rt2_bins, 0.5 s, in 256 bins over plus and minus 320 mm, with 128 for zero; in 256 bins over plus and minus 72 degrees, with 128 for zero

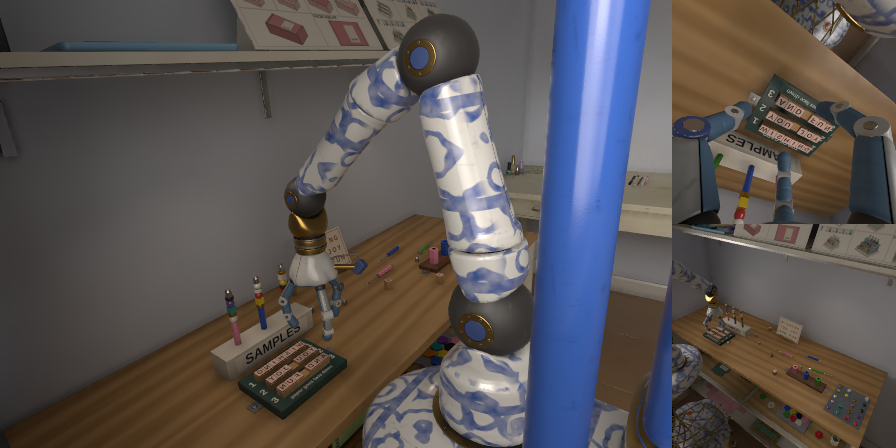R 390 17 116, -2 3 -100, -4 100 3, 81, tips 0 -49 146, 42 24 146, -42 24 146. Base. Camera -125 484 546, 65 -69 -32, -74 -66 -9

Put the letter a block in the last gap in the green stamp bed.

0 128 133 149 127 128 128 109 128 128 128 128 128 128 128 128 128 128 128 128
